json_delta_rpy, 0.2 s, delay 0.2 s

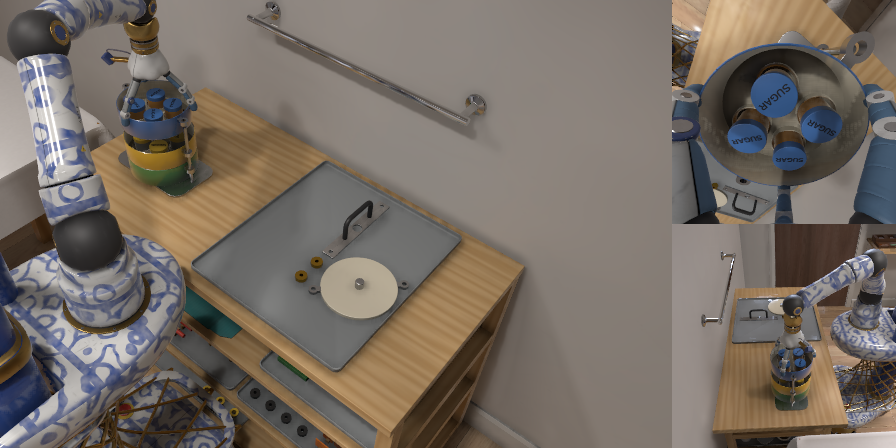R 463 322 193, 0 0 -100, 100 9 0, 142, tips 0 -91 141, 79 45 141, -79 45 141. Base. Camera -299 -773 1121, 57 41 -71, 63 -78 5

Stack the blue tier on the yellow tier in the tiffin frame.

{"arm": {"position": {"x": 0.1, "y": -0.9, "z": -7.3}}}
